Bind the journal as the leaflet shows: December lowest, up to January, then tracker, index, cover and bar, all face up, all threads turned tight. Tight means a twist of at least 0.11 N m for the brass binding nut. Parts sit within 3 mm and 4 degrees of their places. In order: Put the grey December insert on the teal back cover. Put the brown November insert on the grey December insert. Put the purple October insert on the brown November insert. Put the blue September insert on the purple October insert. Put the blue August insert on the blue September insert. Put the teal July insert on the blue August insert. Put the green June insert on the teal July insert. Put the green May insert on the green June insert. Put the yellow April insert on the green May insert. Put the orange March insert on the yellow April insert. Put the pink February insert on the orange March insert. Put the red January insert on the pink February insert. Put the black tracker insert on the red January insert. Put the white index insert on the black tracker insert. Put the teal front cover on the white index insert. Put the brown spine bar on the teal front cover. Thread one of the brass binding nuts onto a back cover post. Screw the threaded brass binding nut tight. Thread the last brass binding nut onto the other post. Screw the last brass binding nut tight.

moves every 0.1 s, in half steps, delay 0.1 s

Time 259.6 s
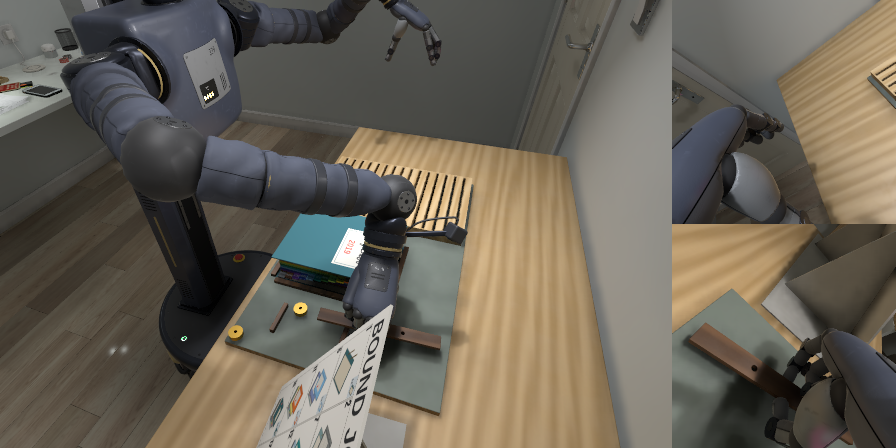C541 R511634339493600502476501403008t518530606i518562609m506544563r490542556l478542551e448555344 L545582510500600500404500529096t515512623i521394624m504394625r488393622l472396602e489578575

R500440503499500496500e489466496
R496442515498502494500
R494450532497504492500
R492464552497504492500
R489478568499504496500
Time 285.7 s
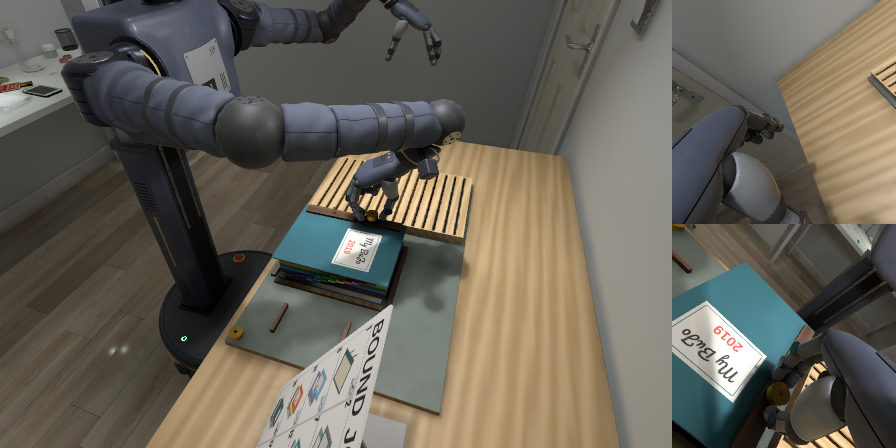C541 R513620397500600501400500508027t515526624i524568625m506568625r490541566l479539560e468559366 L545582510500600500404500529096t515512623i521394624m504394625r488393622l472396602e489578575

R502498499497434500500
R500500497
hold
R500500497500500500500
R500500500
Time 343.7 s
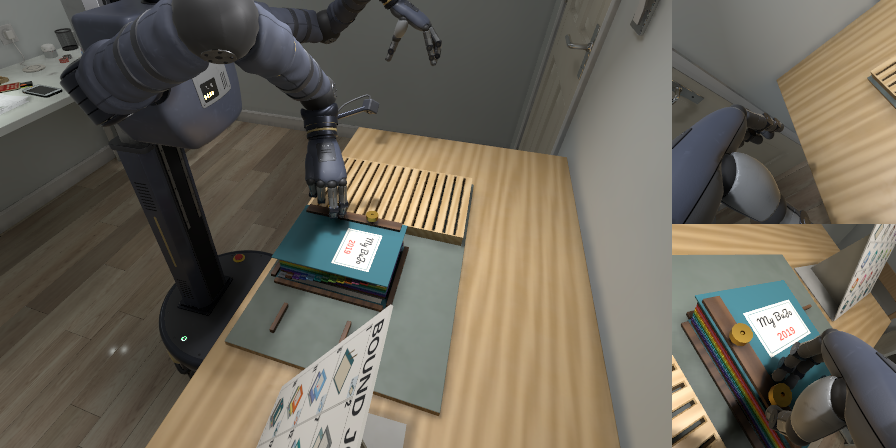C541 R495620404500600500524500403025t514527623i523567625m506566625r490543556l478542550e463526371 L546582510500600500404500529096t515512623i521394624m504394625r488393622l472396602e489578576

R500498503500390500500m500501500e440516418
R500498503500390500500t501500501i500501500r500500503l500499501e422536401
R500500500500390500500r500498506l501498505e406548396
R499500498502390499500r500499504l501497505
R499500498502394499500r500498506l501498506e406510439
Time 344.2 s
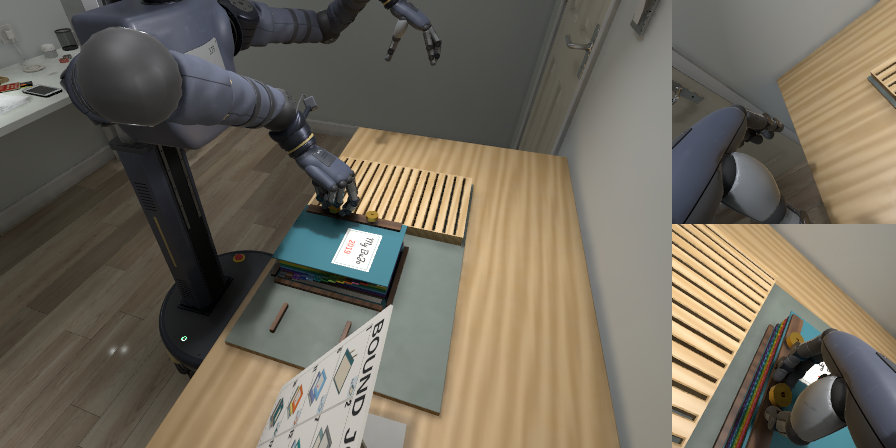C541 R495620404499600499596500471026t514526624i523567625m506567625r490542560l479540554e445534347 L545582510500600500404500529096t515512623i521394624m504394625r488393622l472396602e489578576

R497500500500396500500
R500500500500414500500r500498503l500500503e454472489
R504498499502442499500r500500502
R503498498502458499500l500500501
R500500497500464500500r500500501l500500501e503464518
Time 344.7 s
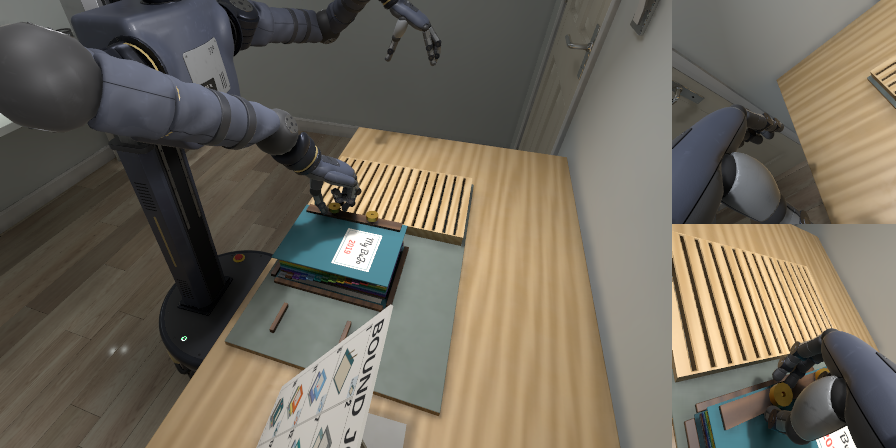C541 R494620404500600499589500545026t515526624i523567625m506567625r490540565l479539559e429531340 L545582510500600500404500529096t515512623i521394624m504394625r488393622l472396602e489578576

R500500497500464500500e505478514
R502498499500464500500e501498502
R502500499500462500500e495530484
R500500500500458500500e489562468
R499500498500454500500e487576467
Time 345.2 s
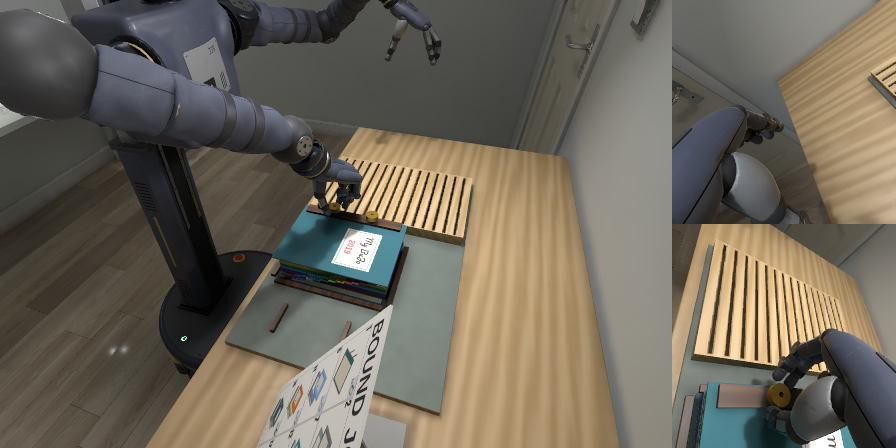C541 R495620404500600499569500572026t515526624i523567625m506567625r490540566l479539560e429529340 L545582510500600500404500529096t515512623i521394624m504394625r488393622l472396602e489578576

R499500498500454500500e493576475
R498500501500454500500e504568485
R500500500500436500500e516576491
R499500498498410501500
R499502498500394500500
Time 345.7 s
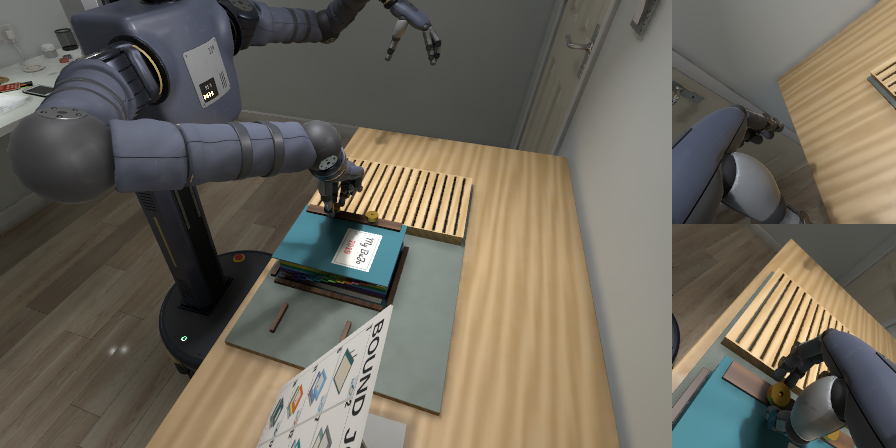C541 R494620403500600499524501597026t515526624i523567625m506567625r490540566l479539560e429549335 L545582510500600500404500529096t515512623i521394624m504394625r488393622l472396602e489578576

R503500500500388500500
R501500502500388500500
R501500502498388501500e584504557
R500500500497388500500
R502498499497388500500e572484566
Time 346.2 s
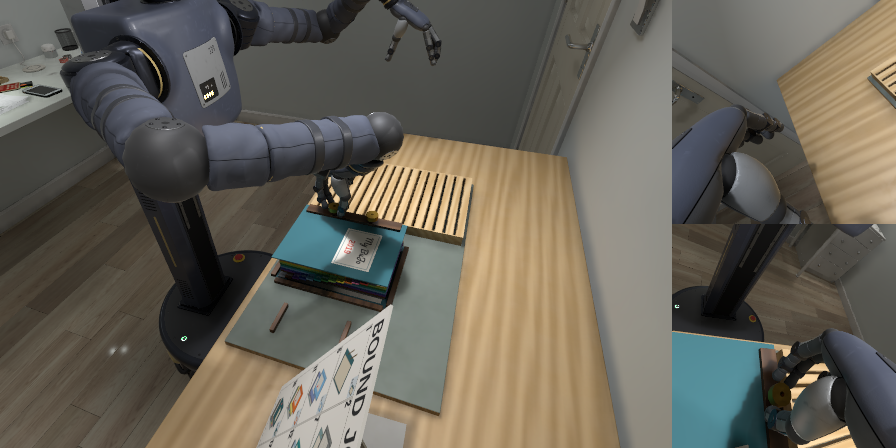C541 R494620403500600500430500571026t515526624i523567625m506567625r490540566l479539560e449556345 L545582510500600500404500529096t515512623i521394624m504394625r488393622l472396602e489578576

R502500499497390500500e564480564
R502500499497390500500e552482558
R502500499497388500500
R502500499496390498500e529464545
R502498499497422500500e519456535
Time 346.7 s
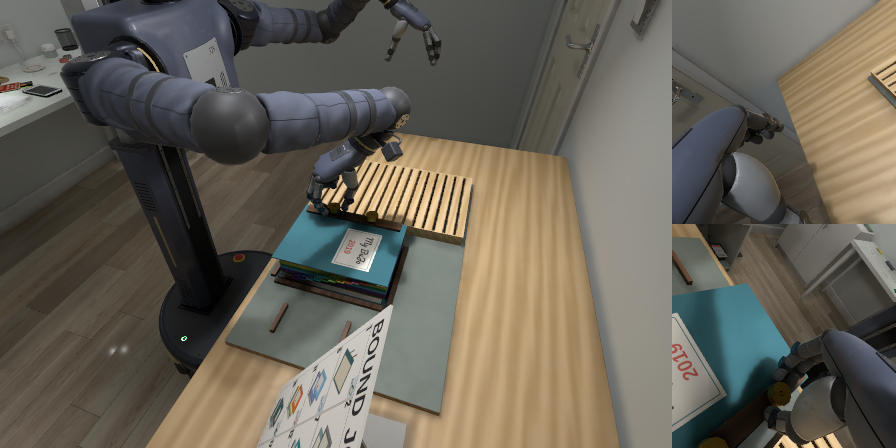C541 R495620404500600501403500476026t515526624i523567625m506567625r490540566l479539560e464554360 L545582510500600500404500529096t515512623i521394624m504394625r488393622l472396602e489578576

R502498499497466500500
hold
R500500497
hold
R500500500500500500500
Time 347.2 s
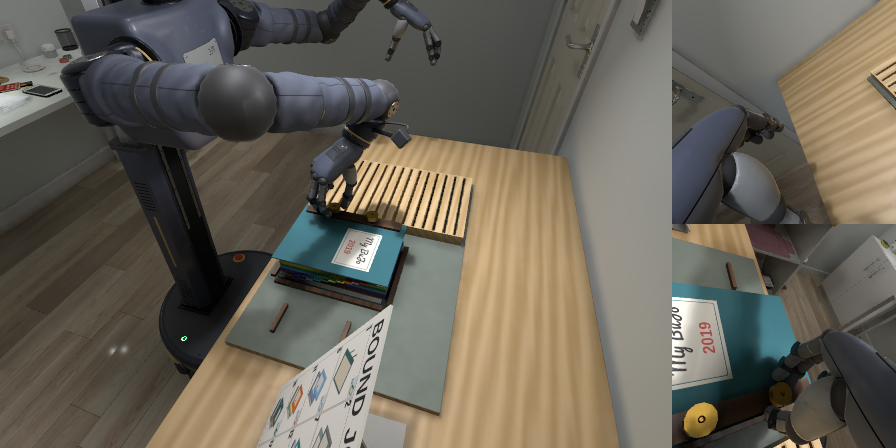C541 R495620403500600499412500453026t515526624i523567625m506567625r490540566l479539560e466548364 L545582510500600500404500529096t515512623i521394624m504394625r488393622l472396602e489578575

Rt500505500i500496500m501495500
R498500501
R498498501501502502500t500505500i500496500m500495500
R500498500503504500500t500499500i500496500m500499500
R500500500502512499500t501510497i500496499m499495498r500500499l500500499
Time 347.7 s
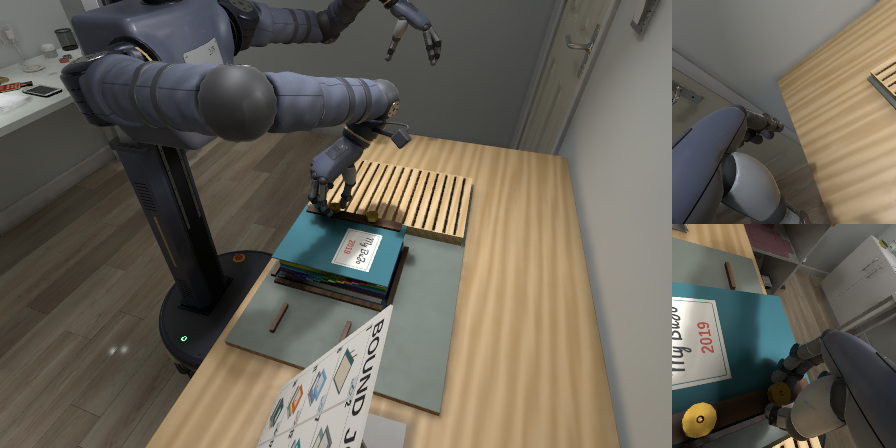C541 R495620404500600500411500454020t515529625i524564625m506564626r490540566l479539560e466548364 L545582510500600500404500529096t515512623i521394624m504394625r488393622l472396602e489578575

R500500500500524500500t503523492i499490497m499489495r500500497l501501498
R500500500500544500500t504530488i498487495m499486493l501500497e496506491
R499498498500574500500t503524491i498489496m500489495r500500497l501501497
R499498498500598500500t503524491i498488496m500488495r500500497e470508460
R497498500500608500500t503525491r500500497l500500498
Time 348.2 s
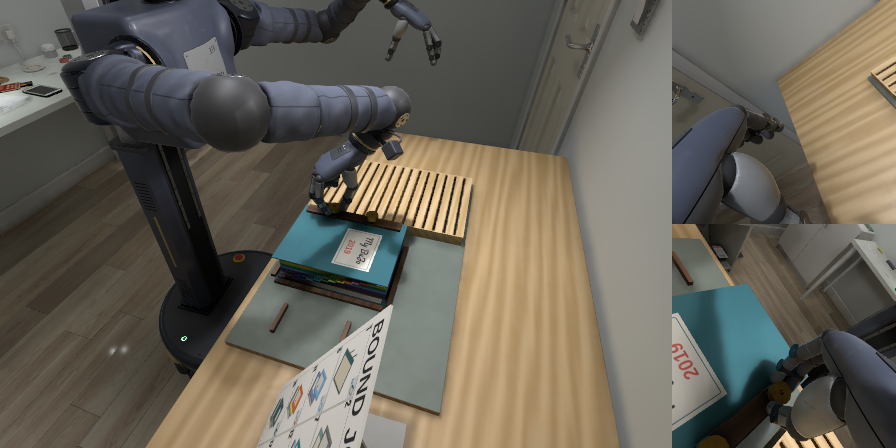C541 R495620404500600500400500496016t514532624i524563625m506562625r490540563l479540556e464550361 L546582510500600500404500529096t515512623i521394624m504394625r488393622l472396602e489578576

R497498500500610500500t504528489i498486495m499487494r500500497l500500498e450504445
R497500500502610499500t504529488i497486495m499486494r500500497l500500498
R497498500502610499500l500501498e431496439
R497498500502610499500t504527489i497487495m500487494r500501498l500501498
R498500501500610500500t504526490m500488495l500501498e419488446
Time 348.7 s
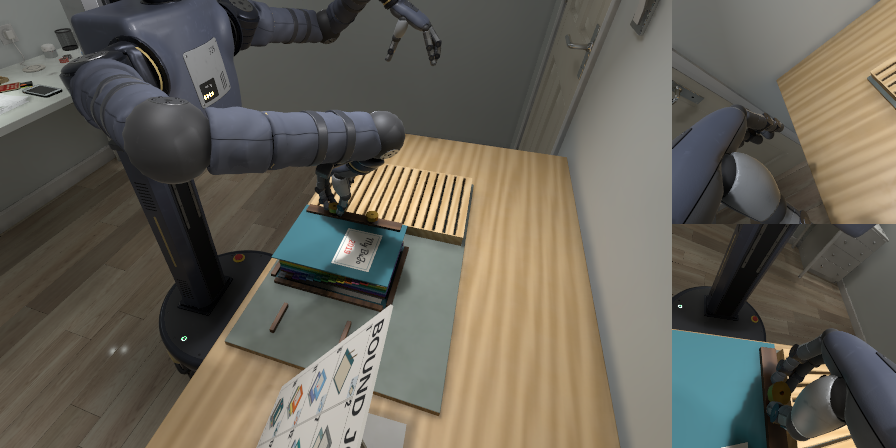C541 R495620403500600500445500583015t514532624i523563625m505561625r490540559l479540553e450551346 L545582510500600500404500529096t515512623i521394624m504394625r488393622l472396602e489578576

R498500501500610500500t504525491i498488496r499501498
R498498501502606499500t504524491m500489495r499501499l500501499e426474466
R500498503502594499500
R500500503500584500500t503523491i499489496r500502499
R500500503500574500500t503523492m500490496e475444504
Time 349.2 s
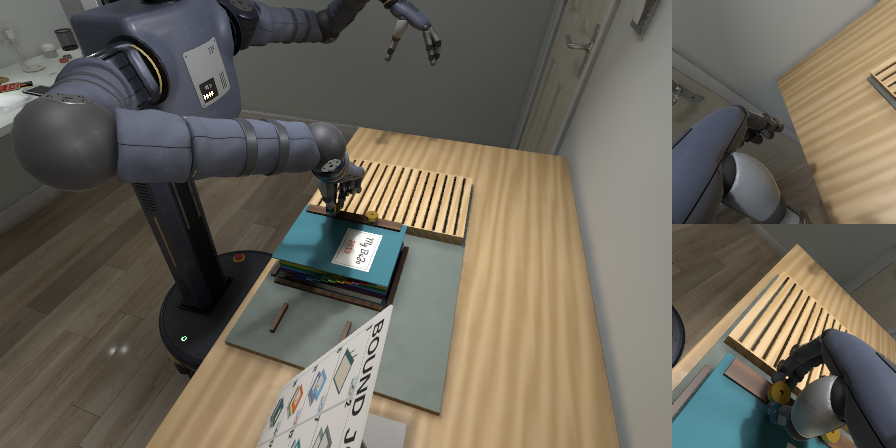C541 R495620403500600500535500594016t515531624i523563625m506561625r490541557l478542551e431545336 L545582509500600500404500529096t515512623i521394624m504394625r488393622l472396602e489578576

R500500503500560500500
R500500503500548500500e501446517
R500500503500544500500e501468512
R498500504500544500500e497498500
R498500504498550501500e494536485
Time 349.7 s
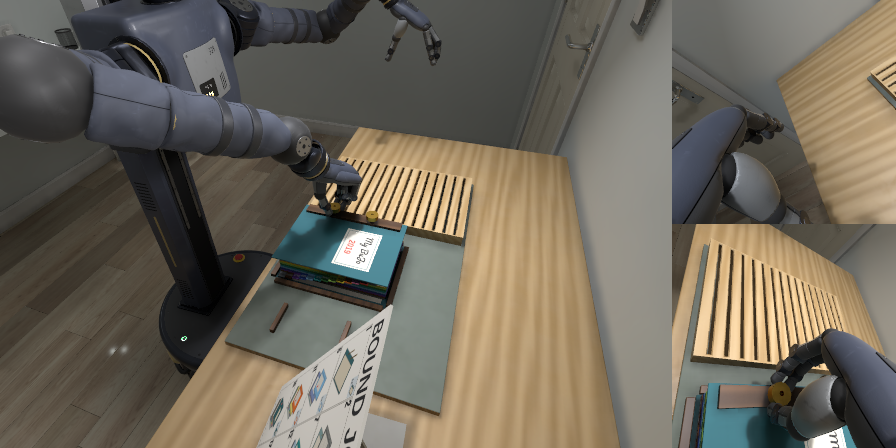C541 R494620404500600500577500564016t513531624i524562625m507562625r490543556l478542551e427533338 L545582510500600500404500529096t515512623i521394624m504394625r488393622l472396602e489578576

R500500503498562501500e496568478
R501500502499572498500t507522492i498491497e507578482
R501500502499582498500t507523492e529570498
R501500502500598500500t507523492
R502500503498608501500t506524491i498489496m499489495
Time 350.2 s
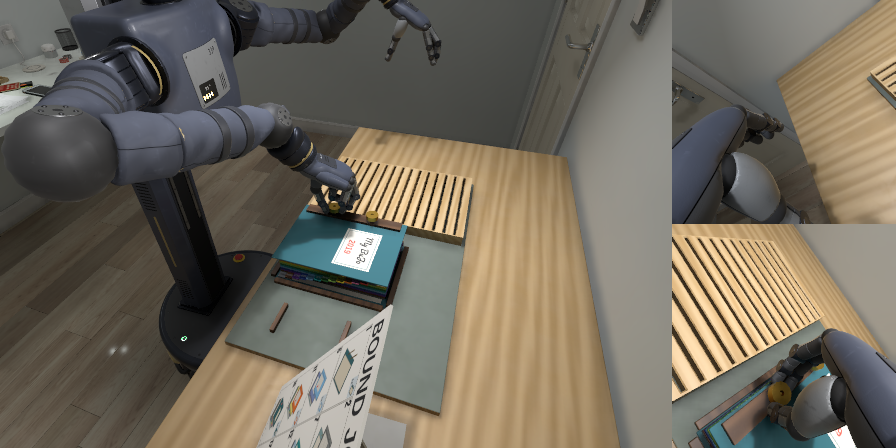C541 R494620404500600501600500505016t514531624i523562625m507562625r490543556l478542551e428548335 L545582509500600500404500529096t515512623i521394624m504394625r488393622l472396602e489578576

R504500502497612500500m499488495
R504500502497612500500t505525491e609510571
R504500502498612501500t505526490i498488496e597508572
R504500502498610501500e584480577
R503500500497610502500e570448582
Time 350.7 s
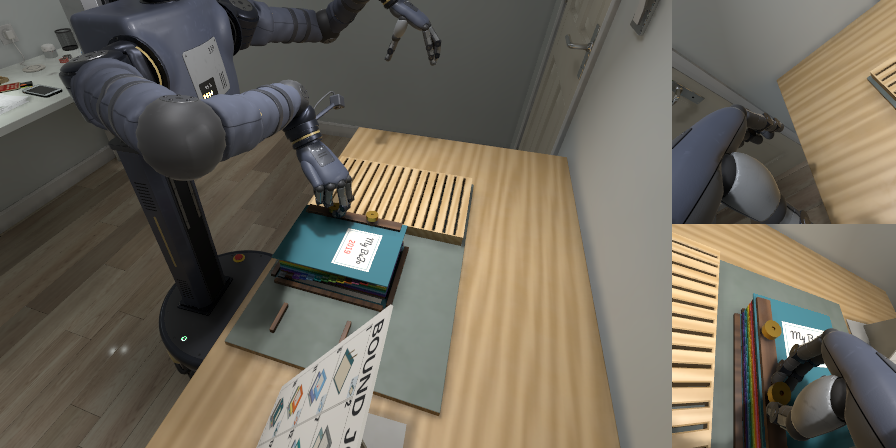C541 R495620404500600502556501417016t514531624i523562625m506561625r490543556l478542551e453551349 L545582510500600500404500529096t515512623i521394624m504394625r488393622l472396602e489578576

R503500500497592502500e551440577
R503498500497560502500e528460547
R502498499498534501500
R502500499500524500500
R502500499498524501500t504524491e508514507
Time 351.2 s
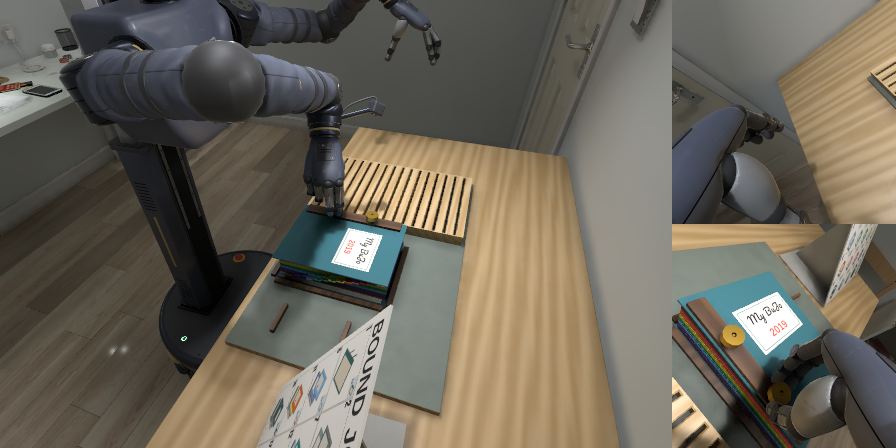C541 R495620404501600501499501400016t515531624i523563625m506561625r490543556l478542551e464542363 L545582510500600500404500529096t515512623i521394624m504394625r488393622l472396602e489578576

R503500500498524501500
R503500500498524501500
R503500500500522503500
R500502507501520504500e510444540
R501500502500520500500e505380576
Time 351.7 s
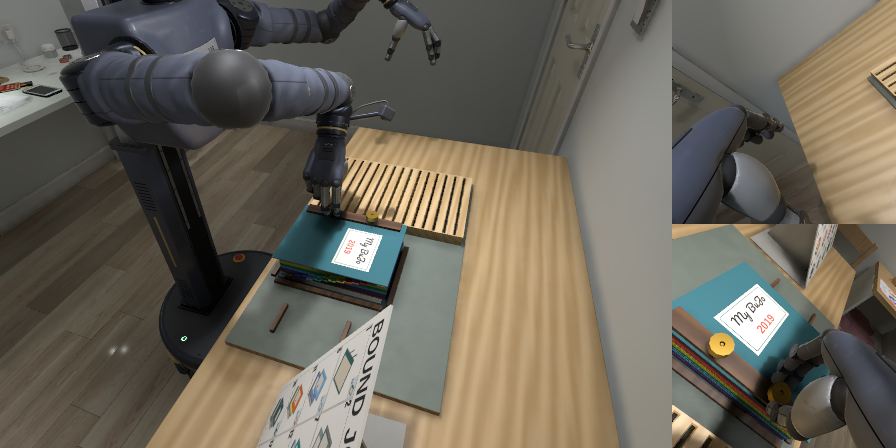C541 R495620404500600500477500403016t515532624i523563625m506561625r490543556l478542551e465544364 L545582510500600500404500529096t515512623i521394624m504394625r488393622l472396602e489578576

R503498498499514498500e499406561
hold
hold
hold
R502500499500498500500t502516495i499492498m500493497
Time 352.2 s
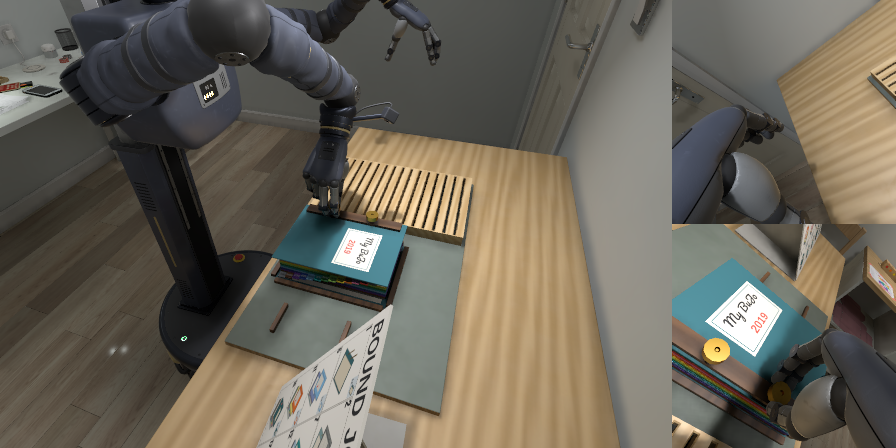C541 R495620404501600500470500405016t515531624i523563625m506561625r490543556l478542551e466528375 L545582510500600500404500529096t515512623i521394624m504394625r488393622l472396602e489578576

R502500499498494501500t501504499i500499500m500499500
R502500499498480501500t500499500i500501500m500501500
R502500499498460501500t500498500i500503500m500502500
R502500499500430500500t500497500i500504500m500504500
R500500500501404502500i500504500e473502455
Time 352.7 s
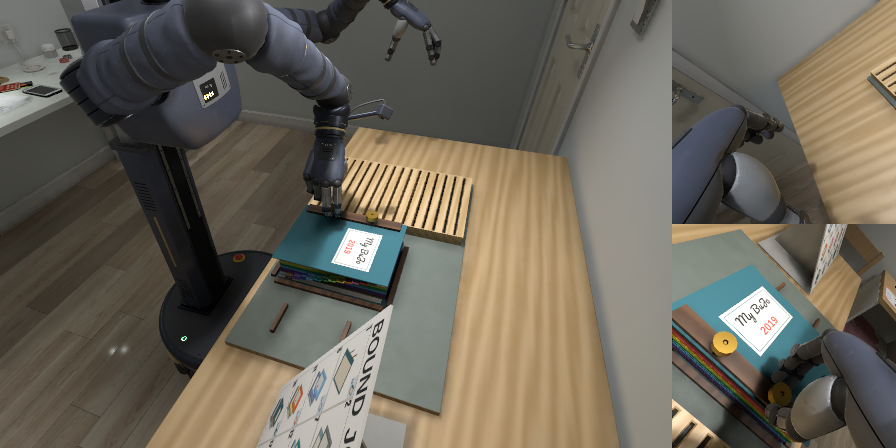C541 R495620404500600500491500400021t515529624i523565625m506564626r490543556l478542551e465527374 L545582510500600500404500529096t515512623i521394624m504394625r488393622l472396602e489578576

R498500501500392500500t500498500i500501500m500503500e464524429
R498500501500392500500r500499502l500499501
R500500500500390500500r500499504l500499503e436524413
R498498501502390499500i501500500l500499503e416546396
R498500501502390499500r500498506l501498506e399564391
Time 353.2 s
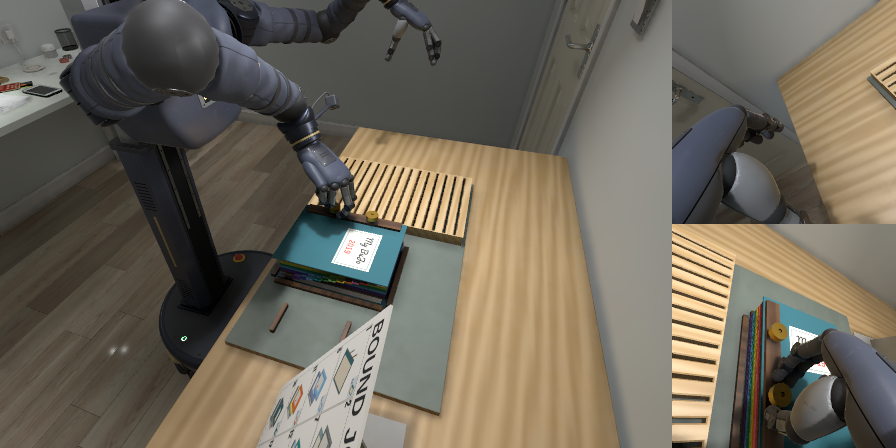C541 R495620404499600500572501431026t515526624i523567625m506567626r490542558l478541552e454530357 L545582510500600500404500529096t515512623i521394624m504394625r488393622l472396602e489578576

R499500498500390497500r500499505
R499500496500396497500r500499505l500500503
R499500498500402500500r500500502l500500502
R503498500500420500500r500500502e459476489
R503498500502442499500
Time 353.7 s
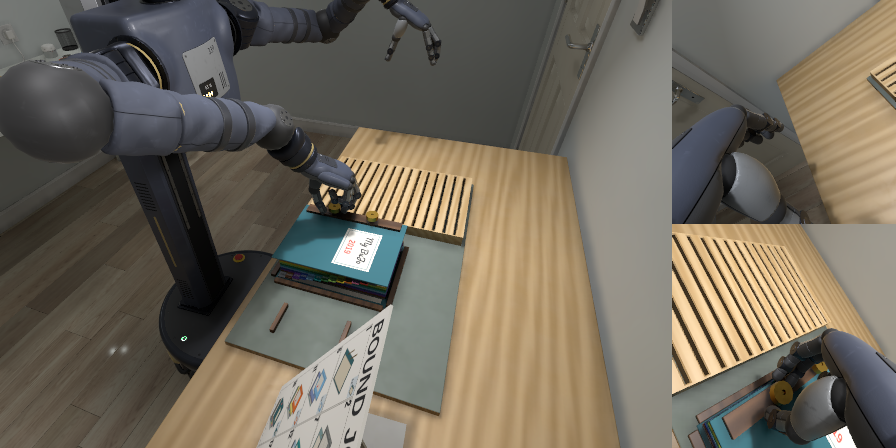C541 R494620404499600499598501522026t515526624i524567625m506568626r490540565l478539558e430538337 L545582509500600500404500529096t515512623i521394624m504394625r488393622l472396602e489578576

R502500499502456499500
R500500497501458502500
R500498497500460500500e506470515
R503498498499458498500e498512494
R502502499500454500500e492556476
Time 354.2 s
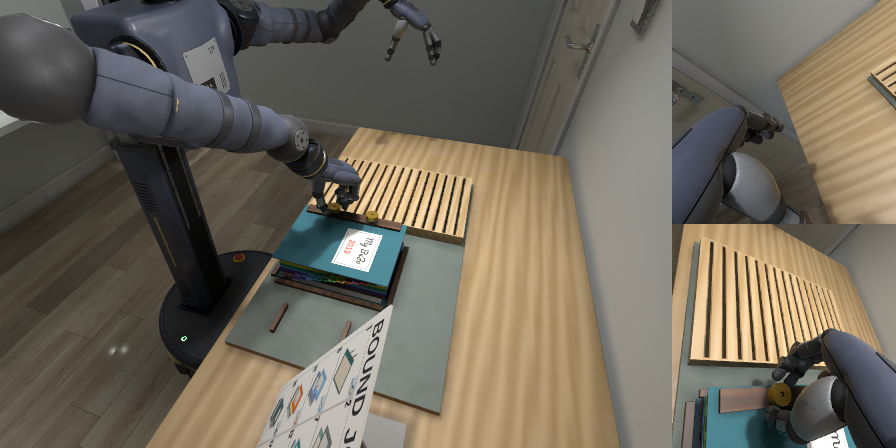C541 R494620404500600500575500566026t515526624i524567625m506568626r490540566l478539559e429530340 L545582510500600500404500529096t515512623i521394624m504394625r488393622l472396602e489578576

R499502498500452500500e491576472
R497500500500452500500e495576476
R500500500500450500500e504570485
R500500500500430500500e523570497
R500500500500406500500
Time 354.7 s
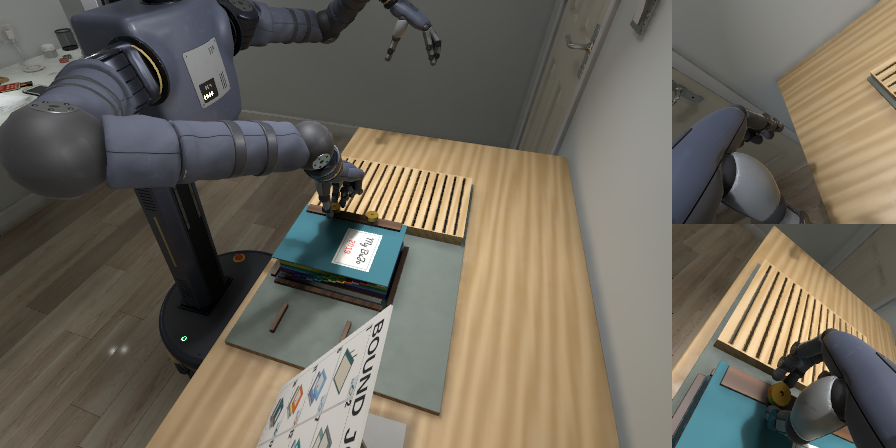C541 R494620404500600500544500590026t515526624i524567625m506568626r490540566l478539559e428547334 L545582509500600500404500529096t515512623i521394624m504394625r488393622l472396602e489578576

R500500500500392500500
R502500499500388500500e583516543
R500500500500388500500
R500500500500390500500e585502559
R500502500499390498500
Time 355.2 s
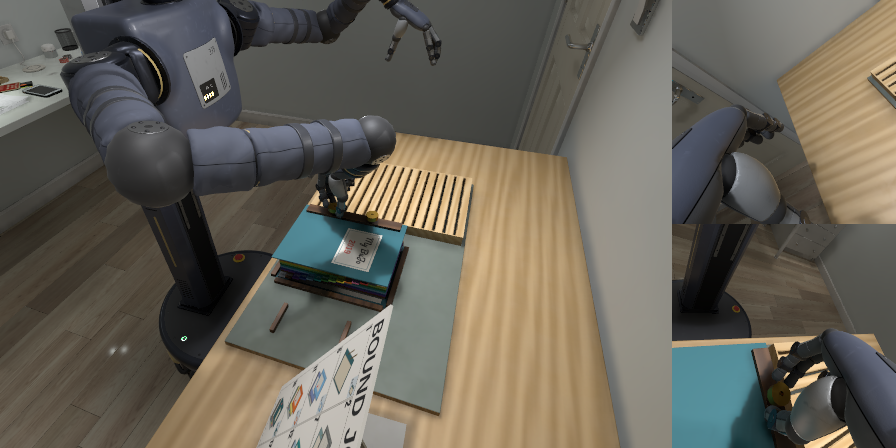C541 R494620404500600501443499582026t515526624i524567625m506568626r490540566l478539559e445556342 L545582510500600500404500529096t515512623i521394624m504394625r488393622l472396602e489578575

R502500499497388500500e568484564
R502500499497388500500
R502500499497388500500e552484558
R502500499496388498500
R502500499498392497500e529460545
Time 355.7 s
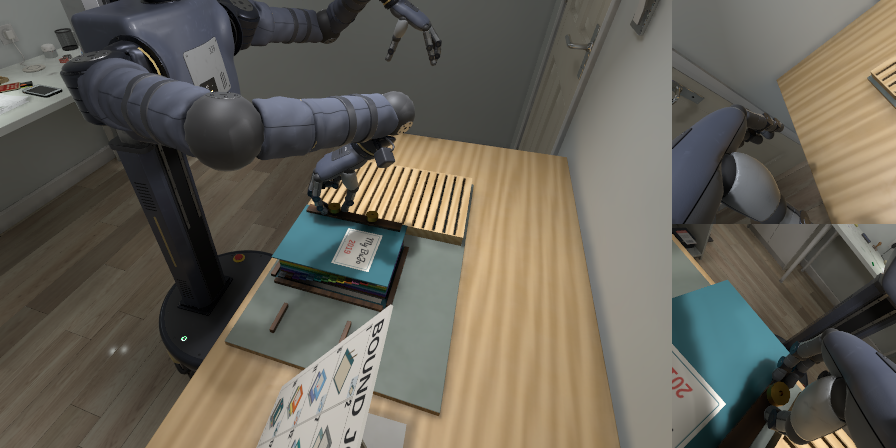C541 R495620404500600502400499504026t515526624i524567625m506568626r490540566l478539559e462554358 L546582510500600500404500529096t515512623i521394624m504394625r488393622l472396602e489578576

R500500497499426498500
R500498497497470500500e506476515
hold
hold
Rt500502500i500498500m500497499
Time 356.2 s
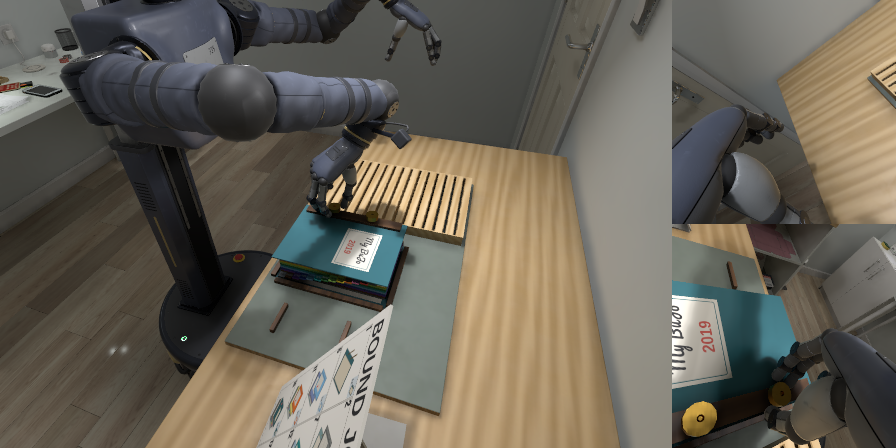C541 R495620403500600500412500452026t515526624i524567625m506568626r490540566l478539559e466548364 L545582510500600500404500529096t515512623i521394624m504394625r488393622l472396602e489578576

R502498499500504500500t500505500i500495500m500494499
R502498499500506500500
R500500500500510500500t500504500i500495500m500495500
R500500500500520500500t501506498i499497499m500497499
R500500500500538500500t502520493i498491497m500491496r500500497l501500498
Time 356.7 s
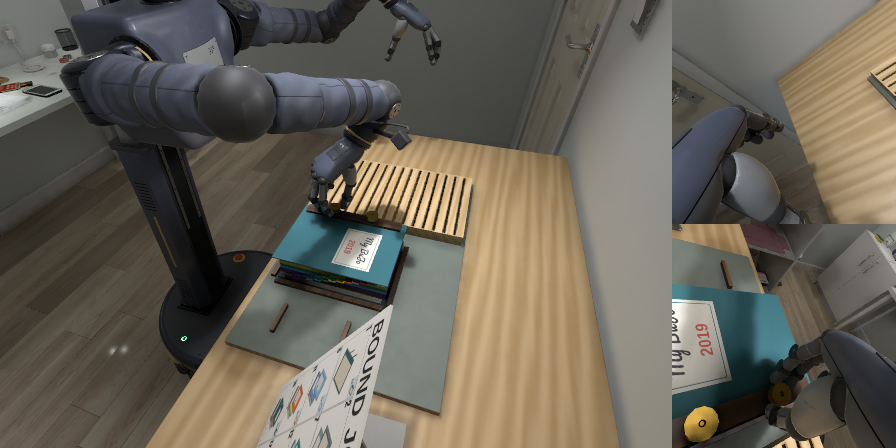C541 R495620403500600500409500458019t515529625i524563626m506563626r490540566l478539559e466548364 L545582510500600500404500529096t515512623i521394624m504394625r488393622l472396602e489578576

R500502500500568500500t504529488i498487495m499487493e487510480
R498500501500594500500t503523491i498490496m499489494r500500497l501501497
R497500500502608499500t503524491i498488496m499487494r500500497e460506450
R498500501502610499500r500500497l501500498
R500498503500610500500m500487495r500500497l500500498e444502442
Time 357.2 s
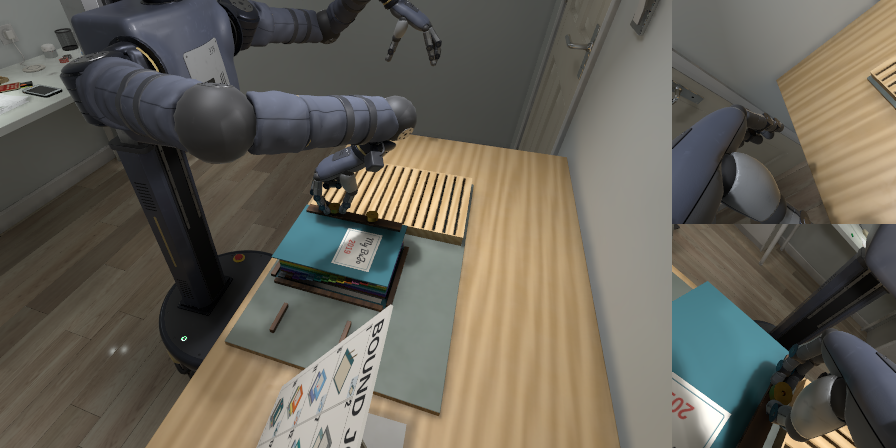C541 R495620403500600500406500533015t516532623i524561625m506563625r490540562l479540556e461551357 L545582509500600500404500529096t515512623i521394624m504394625r488393622l472396602e489578576

R500500503500610500500r500500497l500500498
R500500503502610499500t501525491l500500498e424496440
R501500502502610499500t501524491r500501497l500501498
R501500502500610500500t501523492i498490497m499488495l500501498e418486452
R502500503499608498500t501521493i498491497
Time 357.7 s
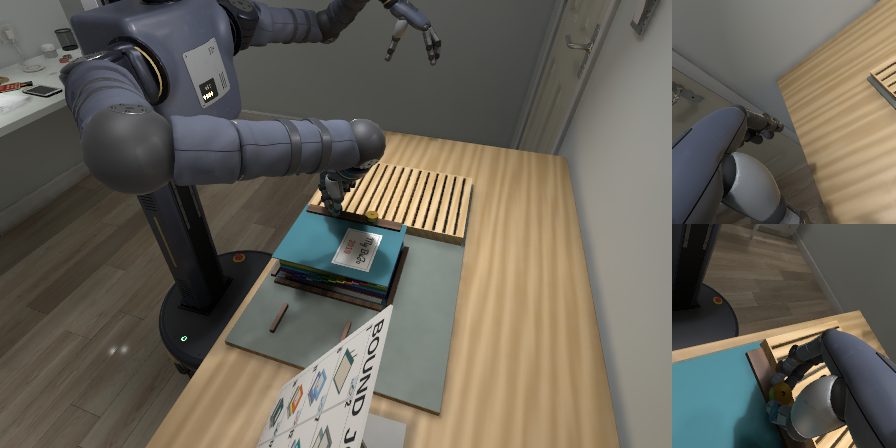C541 R494620403500600500479500598015t516532624i524561625m507563625r490541558l479540553e442551341 L545582510500600500404500529096t515512623i521394624m504394625r488393622l472396602e489578576

R504500502500596497500r499501499l500501499e440466478
R504500502502582499500t501519493i498492497m499489495l500501499
R506500501500574500500t501522492i498491497m499488495
R506500501500564500500t501524491r500501499e488438511
R504500499502552499500t502527489i498489496m500486494
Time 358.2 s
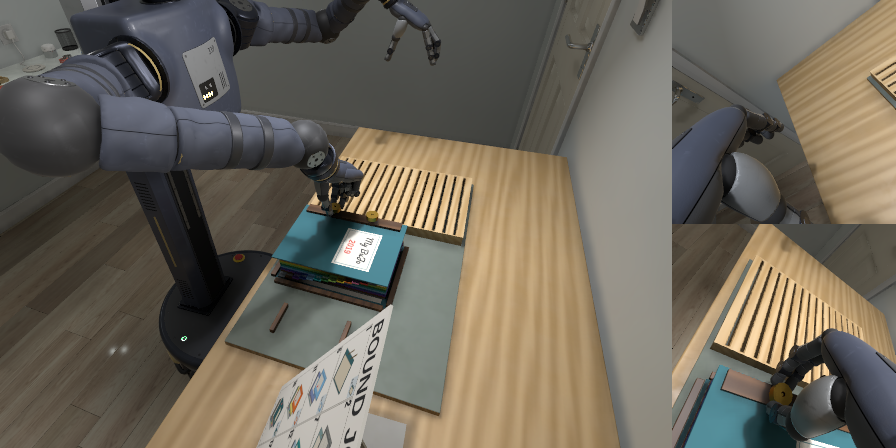C541 R494620404499600500556501583015t515531624i523561625m506563625r490542557l478542551e428541336 L545582510500600500404500529096t515512623i521394624m504394625r488393622l472396602e489578576

R504500499499546498500r500501499e500460513
R504500499498544501500e497496500
R503502500498550501500e494534485
R504502499500562500500e493562478
R503500498499572498500t502523492i499492498m499487495e505574484
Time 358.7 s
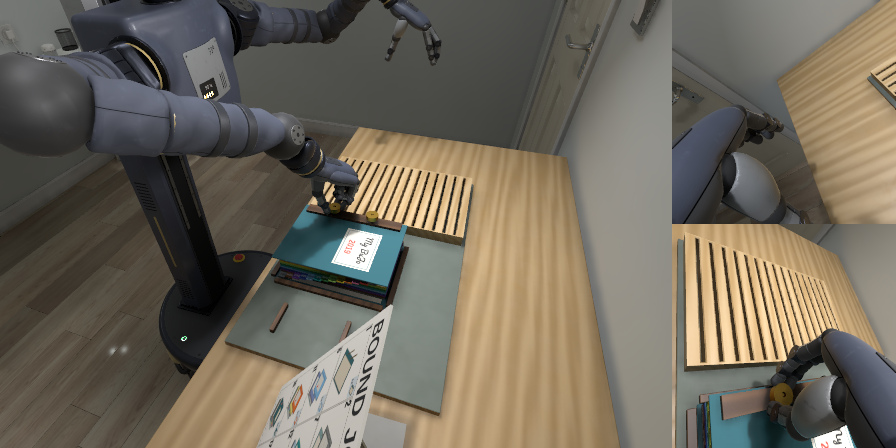C541 R494620404499600500587501550015t515532624i523560625m507563625r490543556l478542551e427536337 L545582510500600500404500529096t515512623i521394624m504394625r488393622l472396602e489578576

R505500496499578498500t502525491i499491497m498486494
R505502496500588500500t502524491
R505502496500598500500t501522492i499491497m499487494
R505502496500606500500t501521493i499492497m500488495e598504556
R505502496498610501500t501520493i499493498m500489496
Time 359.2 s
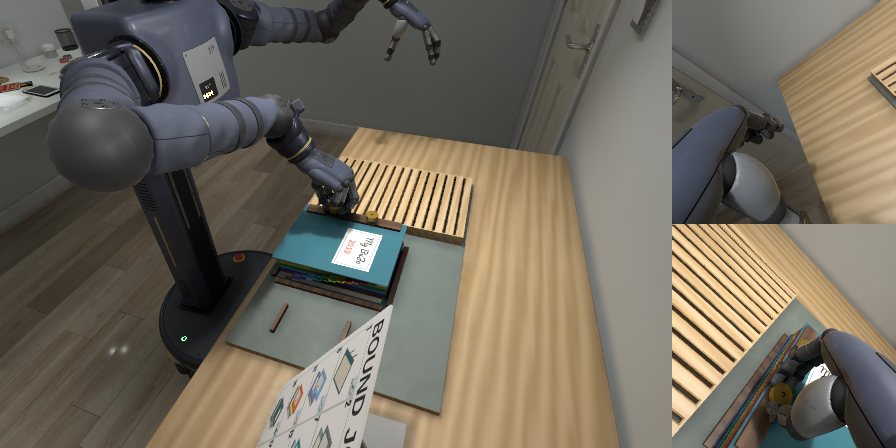C541 R495620404500600501596500473015t515531624i524560625m506563625r490543556l478542551e436548338 L545582510500600500404500529096t515512623i521394624m504394625r488393622l472396602e489578576

R502500496498612501500i498494498
R500502497498612501500t501520493i498495498m500490496e586506573
R500502497500610503500t501519493e572468578
R500502497498602501500e555444576
R499500498498572501500t502521493i499494498m499489495e533462553
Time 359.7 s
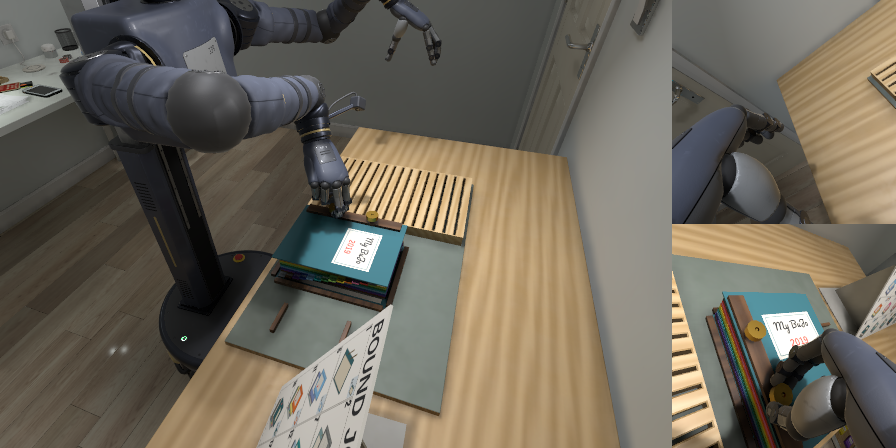C541 R495620404500600501527501404015t514531624i523560625m507563625r490543556l478542551e460547356 L545582510500600500404500529096t515512623i521394624m504394625r488393622l472396602e489578576

R499500498498542501500t502523491i499493497m499488494
R498500497501528502500t502521493i499493498e509490518
R498500497500524500500t502518494i499495498m499489495e505482514
R497500500500522500500t502523492i499493498m499488495
R497500500500524500500t502526490i499491497m499487494
